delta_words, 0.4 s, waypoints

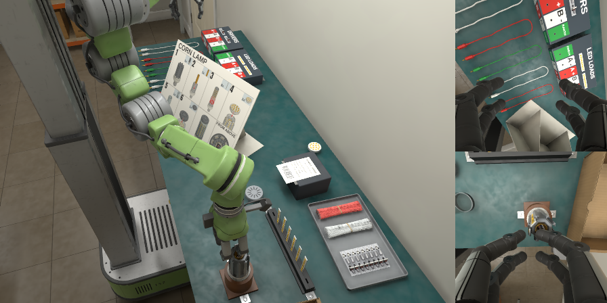R -3 707 388, 0 100 0, 31 0 -95, 13, tips 18 -15 146, 18 15 146, -18 14 146, -18 -15 146. L -166 617 1378, 9 99 -4, 99 -10 -8, 80, tips 18 48 147, 18 -48 147, -18 -48 147, -18 48 147. Base. Camera 1656, -1 72 69, 100 1 0

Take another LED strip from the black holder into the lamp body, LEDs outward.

R right 68 up 19 near 9 ccw 33 open 1t500500500i500500500m500500501r500500501 L right 0 open 1t500500500i500499500m500499500r500501500 B500500500
